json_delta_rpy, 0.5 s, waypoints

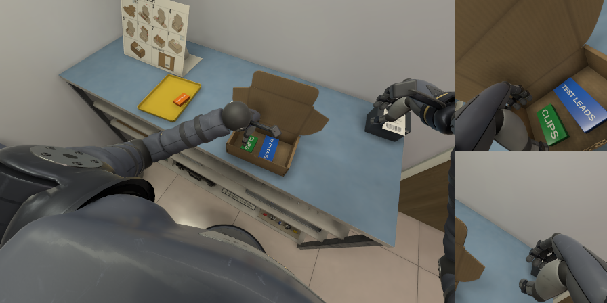R 548 -173 1080, 27 14 -95, 96 0 28, 30, tips 15 24 125, 21 69 125, 4 70 126, -12 70 122, -28 72 109. L 489 124 881, 0 0 -100, -100 0 0, 79, tips 15 0 124, 21 -95 125, 4 -95 126, -12 -92 122, -27 -91 108. Base. Head 26 60. Camera 110 29 1410, 45 22 -87, 44 -90 0

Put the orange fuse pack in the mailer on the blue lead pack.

{"right": {"position": {"x": -0.1, "y": 0.3, "z": 0.0}, "thumb": {"thumb_x": 0.3, "thumb_y": 0.2, "thumb_z": -0.5}, "index": {"index_x": 0.0, "index_y": 0.2, "index_z": 0.0}, "middle": {"middle_x": 0.0, "middle_y": -0.8, "middle_z": -0.4}, "ring": {"ring_x": 0.0, "ring_y": 0.4, "ring_z": 0.0}, "little": {"little_x": 0.1, "little_y": 0.3, "little_z": 0.1}}, "left": {"position": {"x": 36.1, "y": 197.9, "z": 4.8}, "rotation": {"roll": -0.1, "pitch": 0.0, "yaw": -5.0}, "grip": 0.85, "thumb": {"thumb_x": 0.0, "thumb_y": 1.0, "thumb_z": 0.0}, "index": {"index_x": 0.0, "index_y": 0.4, "index_z": -0.1}, "middle": {"middle_x": 0.0, "middle_y": 0.2, "middle_z": 0.0}, "ring": {"ring_x": 0.0, "ring_y": -3.4, "ring_z": 0.0}, "little": {"little_x": 0.0, "little_y": -4.8, "little_z": -1.6}}}
